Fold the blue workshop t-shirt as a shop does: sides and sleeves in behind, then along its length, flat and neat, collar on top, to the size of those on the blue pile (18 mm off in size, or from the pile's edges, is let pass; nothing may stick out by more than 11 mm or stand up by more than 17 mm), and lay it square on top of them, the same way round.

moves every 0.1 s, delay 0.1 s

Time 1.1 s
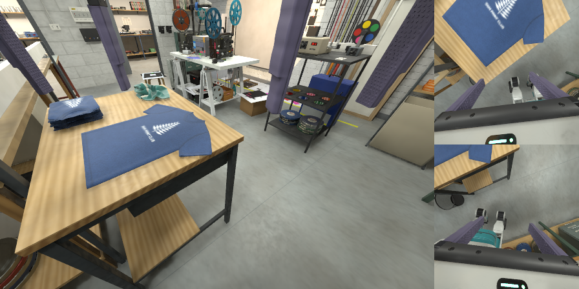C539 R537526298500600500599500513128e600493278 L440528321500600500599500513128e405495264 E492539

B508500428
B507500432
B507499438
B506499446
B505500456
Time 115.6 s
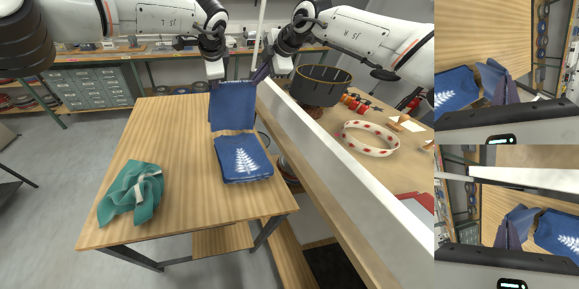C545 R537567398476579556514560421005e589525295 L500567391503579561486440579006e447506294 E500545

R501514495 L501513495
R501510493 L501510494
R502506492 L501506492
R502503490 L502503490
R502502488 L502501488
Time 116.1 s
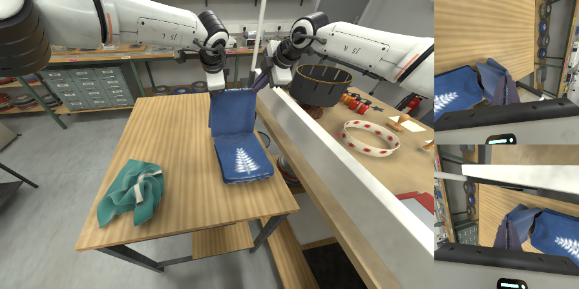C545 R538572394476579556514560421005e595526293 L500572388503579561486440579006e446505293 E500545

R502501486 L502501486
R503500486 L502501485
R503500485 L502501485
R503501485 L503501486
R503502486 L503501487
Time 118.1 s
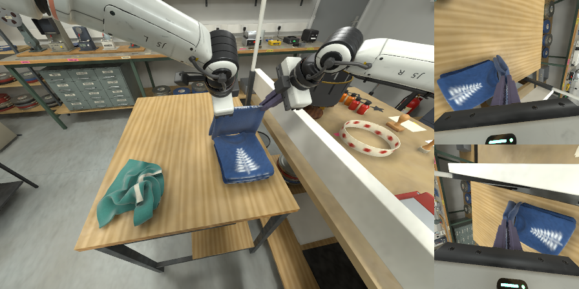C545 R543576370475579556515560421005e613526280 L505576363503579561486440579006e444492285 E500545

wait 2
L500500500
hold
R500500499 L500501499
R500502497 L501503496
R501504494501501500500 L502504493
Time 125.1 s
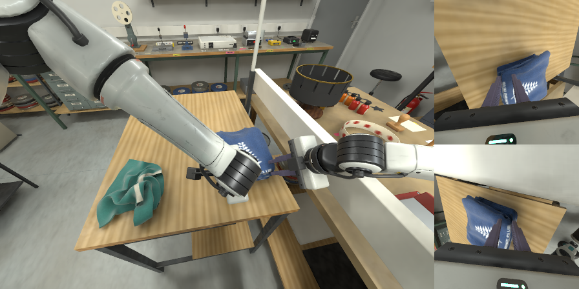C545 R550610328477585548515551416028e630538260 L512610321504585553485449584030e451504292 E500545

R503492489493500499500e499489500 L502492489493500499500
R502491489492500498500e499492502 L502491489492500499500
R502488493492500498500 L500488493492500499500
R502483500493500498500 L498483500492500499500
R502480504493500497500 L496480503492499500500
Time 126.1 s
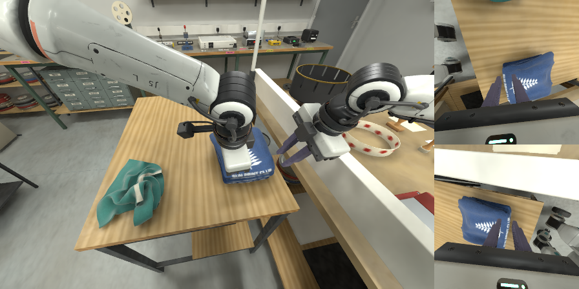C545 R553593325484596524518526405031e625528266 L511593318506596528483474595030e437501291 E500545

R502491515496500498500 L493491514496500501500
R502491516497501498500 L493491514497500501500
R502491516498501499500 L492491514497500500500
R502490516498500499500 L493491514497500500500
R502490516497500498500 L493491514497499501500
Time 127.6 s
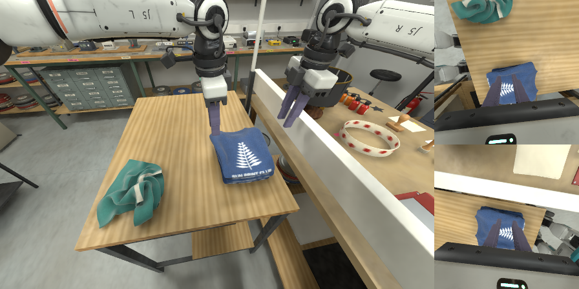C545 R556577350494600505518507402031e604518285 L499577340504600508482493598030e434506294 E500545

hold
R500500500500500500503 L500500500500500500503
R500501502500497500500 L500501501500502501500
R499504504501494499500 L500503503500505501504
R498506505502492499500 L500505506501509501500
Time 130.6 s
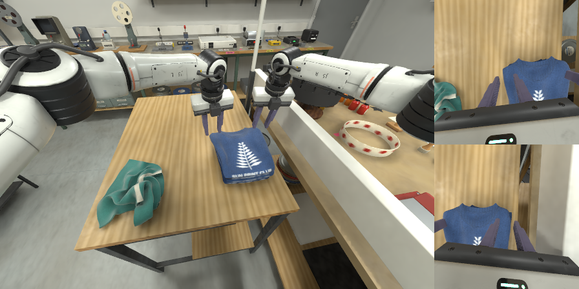C545 R546602376497598520600501509041e586534297 L497602366499598520597496523040e444527301 E500545

R499504504501494499500 L500504504501507501500
hold
R499500500500499500500
hold
R500500500
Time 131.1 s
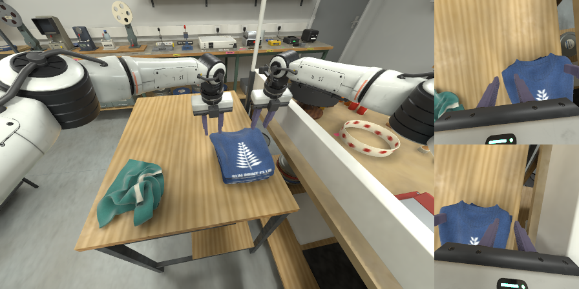C545 R546604377496598521599500517043e585534298 L497604367500598521599497515043e444528301 E500545

hold
hold
R500502500 L500502500
R500505500 L500506500
R500508500 L500509500
R500509500 L500509500
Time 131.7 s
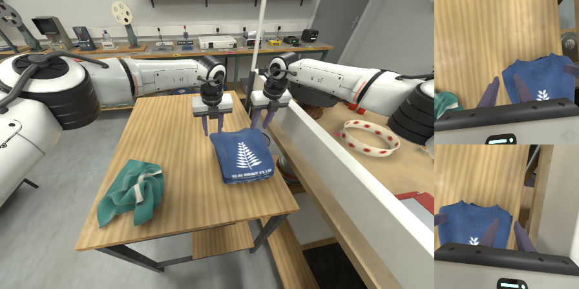C545 R546606377496598521599500517043e585535298 L497606367500598521599497516043e444529301 E500545

R500510500 L500509500
R499511500 L500510500
R499510500 L500510500
R500509499500501500500 L500510500
R500508499 L500508500
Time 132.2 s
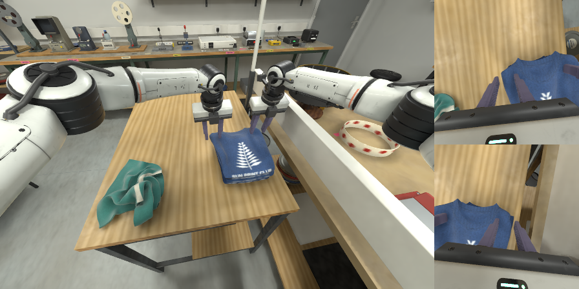C545 R545611377497598521599500516043e585538298 L497611367500598521599497516043e444532302 E500545

R500507500 L500506500
R500504500 L500504501
hold
L500500500
hold
R500500500500500500495 L500500500499500500496
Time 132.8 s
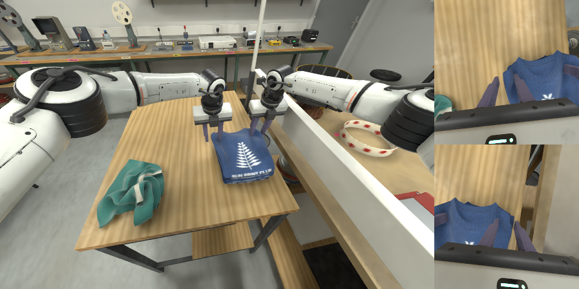C545 R545613377497598521599500516043e585539298 L497613367500598521599497516043e444533302 E500545

R500501500 L501500500499500499500
R498502500500499501493 L503501500500501498493
R497502500 L503501500501501497500
R497501500500499501493 L502501500500501498493
R498501500500500502493 L502500501500500498493
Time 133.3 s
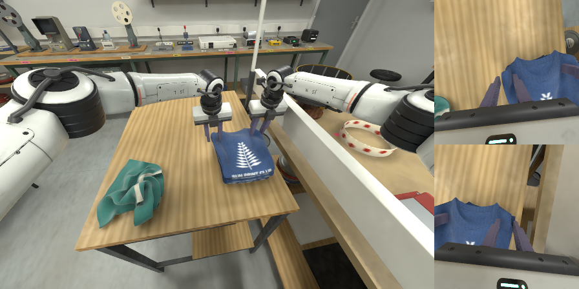C545 R544613377495598521599502517032e585539298 L498613367503598521599494514032e443533302 E500545

R498501500499500502493 L504500501500500498493
R498500500 L503500501501501498500
R497501500500499501494 L502501500501501498494
R497501499500499502500 L502500500500500498500
R498501499500500502496 L503500501500500497496
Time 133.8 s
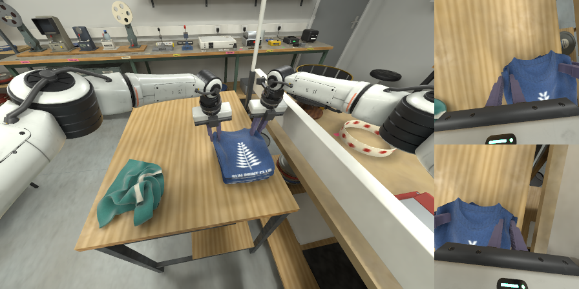C545 R543613376492598520598505518019e585540298 L500613368507597522599490514019e442534302 E500545

R497501500500500502500 L503501501
R497500500500500502495 L502501501500501498495
R497500500 L503500501500501498500
R497501499499499501496 L502500501501500498496
R496501499499499502500 L503500500501500498500
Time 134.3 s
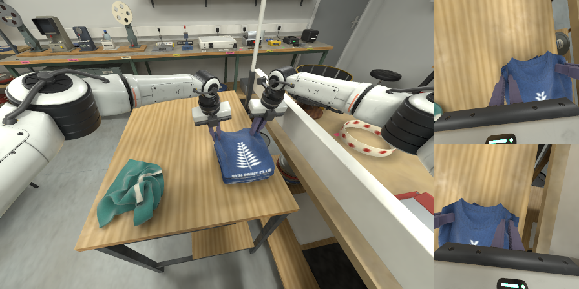C545 R542613376489597519598508518005e586540298 L501613368512597522598485513007e440534302 E500545

R497501500500500502497 L502501500500501498497
R498501500500500501500 L502501501500501498500
hold
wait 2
R499501500500500501504
hold
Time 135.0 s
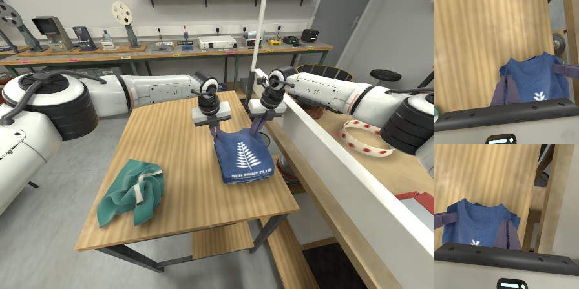C545 R541613376487597519598510518004e586541298 L502613368514596522598483512006e439535302 E500545

R500501501500500500500
hold
hold
hold
R500498500501500501500 L501499500502500500500
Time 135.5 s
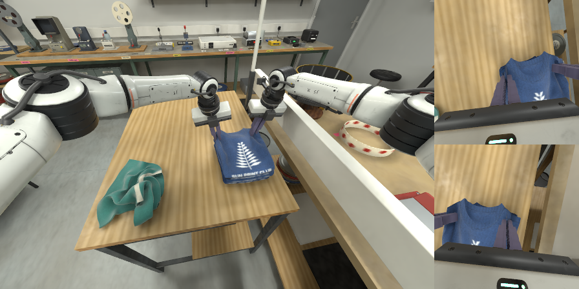C545 R541613376487597519598510518004e586541298 L502613368514596522598483512006e439535302 E500545

R500496500503500501500 L501496500503499500500
R500494500504500501500e510493496 L500494500504499501500e497497501
R500493499504500501500 L500493500505500501500e496489499
R500491499504500501500 L500492499505500500500
R500490499505500501500 L500490499505500501500
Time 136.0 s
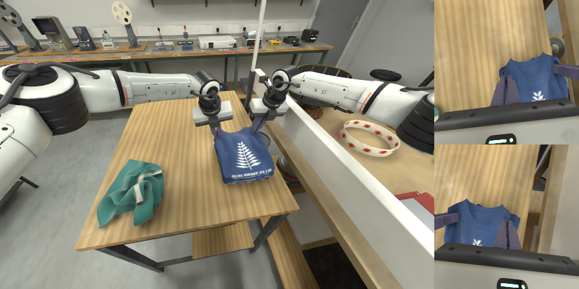C545 R540610376485595526598510519004e591538296 L502610368513594530598483512006e436530301 E500545

R500490499506500501500 L500490499505500501500
R501490499506500501500 L500489499506500501500
R501489498506500501500 L500489498506500501500
R500489497506500501500 L500489497506501501500
R501490497506500501500 L500489498506501501500
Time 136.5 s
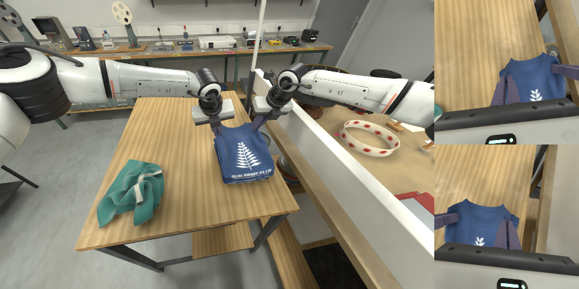C545 R541604375484592536598510520004e598536292 L502604367511591540598484510006e434525300 E500545

R501489497506500501500 L501489497506500501500
R501489496506500501500 L501489496506500501500
R500489496506500501500 L500490495506500501500
R500490496506499501500 L500490496506500501500
R500491496506499501500 L501491496506500501500
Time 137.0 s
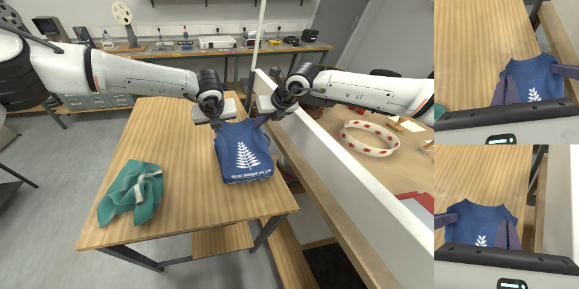C545 R541598373482586548597509521004e606533287 L503598365510585551599485507006e432518298 E500545

R501492496505500501500 L501491497505500501500
R501492496504500501500 L500492497505500501500
R500493497504500501500 L500493497504500501500
R500494497504500501500 L501495497503500501500
L501497498
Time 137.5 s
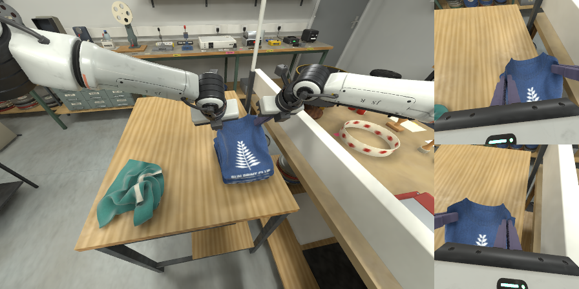C545 R541594371480581555597509522004e611533284 L503594363508581559599486506006e432514297 E500545

L500499499501500500500
hold
R499500500
hold
hold
hold
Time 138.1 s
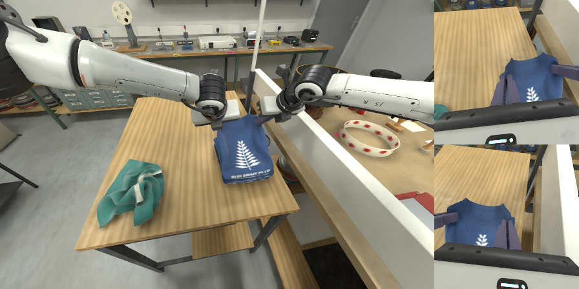C545 R541594371480581555597509522004e611533283 L503594363508580559599486506006e432514297 E500545

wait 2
R500502501499500500500 L500502501498500500500
R500504503497500499500 L500504503497501500500
R499506504496500499500 L500506504496501499500
R499507504495500499500 L499507504495500499500
R498509503495500499500 L498508504495500499500
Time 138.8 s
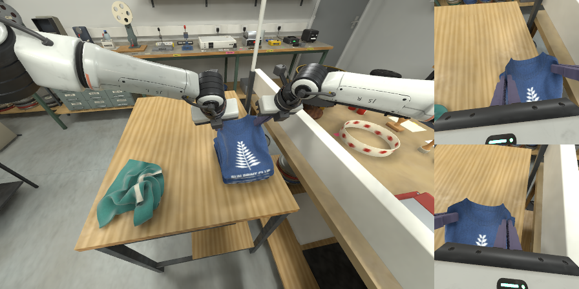C545 R541596372481584550597509522004e608533286 L503596364509584554599485507006e432516298 E500545

R498510503494500499500 L499509504495500499500
R498510504494500499500 L499510504495500499500
R498510504494500499500 L500511503494500499500
R498511503494500499500 L500511503494500499500
R497511503494500499500 L499511503494500499500
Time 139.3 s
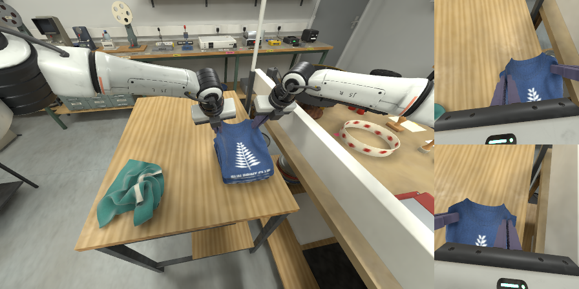C545 R540602374483590540597510521004e601535290 L503602366510589545598484509006e433522300 E500545

R498511503494500499500 L499511503494500499500
R498510503494500499500 L499511503494500499500
R499510502494500499500 L500510502494500499500
R499511501494500499500 L500510502494500499500
R501510501495500499500 L499510502494501499500
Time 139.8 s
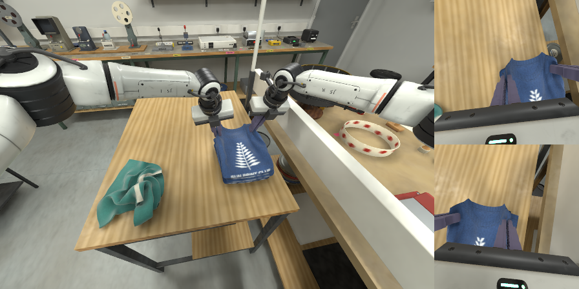C545 R539608375484594529598510519004e593537295 L502608368512594533598484511006e436528301 E500545

R502509502495500499500 L500510501495501499500
R502509501495500499500 L500509500495500499500
R502508501496500499500 L500508500496500499500
R502507501496500499500 L500507500496500499500
R503506501497500499500 L500506500497500499500
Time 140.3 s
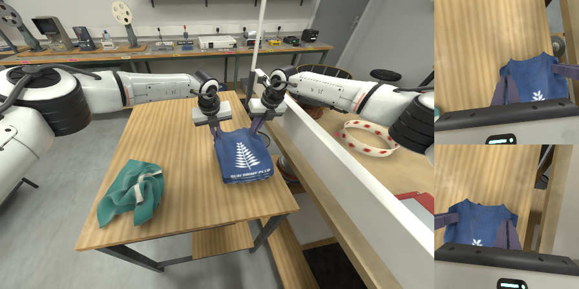C545 R540612376486597520598511519004e587540297 L502612368514596524598483512006e438533302 E500545

L500504501
hold
hold
hold
R502502501499501499514 L498502500499499502507
R504502501499501498515 L497502500499499503513
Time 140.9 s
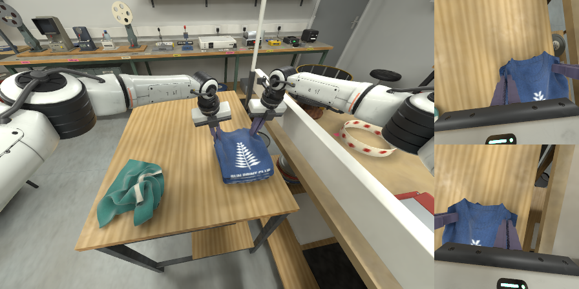C545 R541613376486597519598510518004e586540298 L502613368514596523598483512006e439534302 E500545

R504502501500501497500 L496501501499499503500
R504501501500501497521 L495501501499499502519
R504501501500500497500 L496501500500500502500
R504501501500500497526 L497501499500500502505
R504500501501500498500 L497499500500499503500
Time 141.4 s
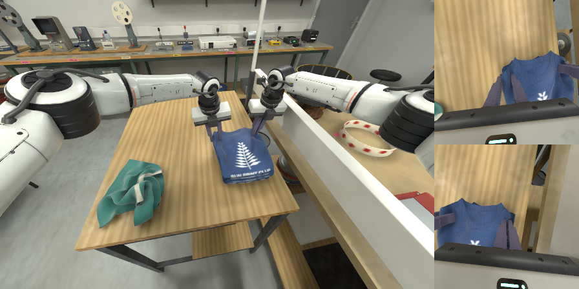C545 R543613376491598519598505517021e585539298 L500613368509597522598488513030e440534302 E500545

R502499501501500498504 L497499500500499503504
R502498501 L497498500
R501497500 L498497500499500502500
R502496500 L498495500499499502500
R502494501500501499500 L499493499500499502500
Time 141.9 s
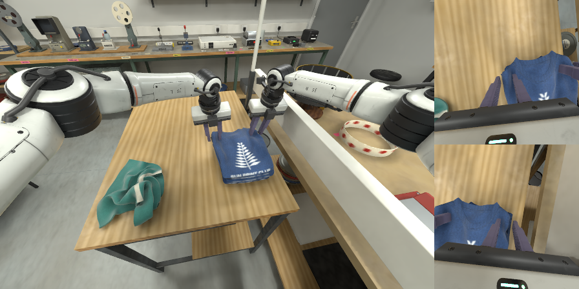C545 R544612376494598519599503517034e585538298 L499612368505598521599492515034e443533302 E500545

R501492501 L499491499500500502500
R500490500500500499503 L500490500499500502500
R502488499 L500489499
R502487498 L501487498500500501500
R501485497 L500485497
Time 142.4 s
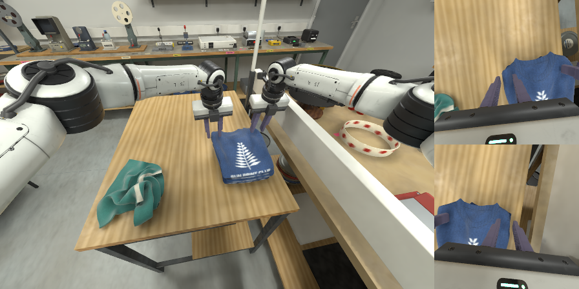C545 R545607376495598520599502516037e585535298 L498607367502598521599495515034e444529301 E500545

R501483496 L500483495500499502500
R502482495e505487497 L500482495
R501482495 L501482495e500486497
R501484495 L500485495
R500487496 L500487496
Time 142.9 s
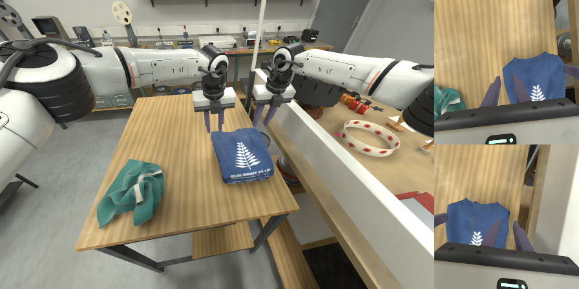C545 R545597374495598520599502516037e588529296 L498597365499598521599497516034e443523300 E500545

R500493498 L501493498
L501498499
hold
L500500500
L500500501500500500504
